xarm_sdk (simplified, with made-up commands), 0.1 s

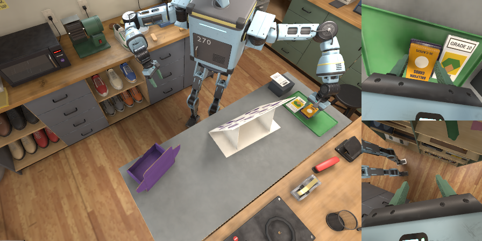R 425 -208 144, -2 40 -92, 100 7 1, 70. L 90 729 37, 1 0 -100, -48 -88 -1, 65. Base. Camera 1161 350 1114, -47 -25 -84, -48 88 1
right.set_servo_cartesian([425.4, -208.4, 144.1, 179.3, -23.3, 94.5])
right.set_gripper_position(542)
left.set_servo_cartesian([89.8, 728.8, 37.2, -179.6, -0.4, -28.8])
left.set_gripper_position(506)
base.move(0.0, 0.0, 0.0)

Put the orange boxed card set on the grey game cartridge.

right.set_servo_cartesian([425.3, -208.5, 144.2, 179.3, -23.3, 94.5])
left.set_servo_cartesian([89.8, 729.0, 36.1, -179.6, -0.4, -28.9])
left.set_gripper_position(487)
base.move(0.1, -0.1, 0.0)
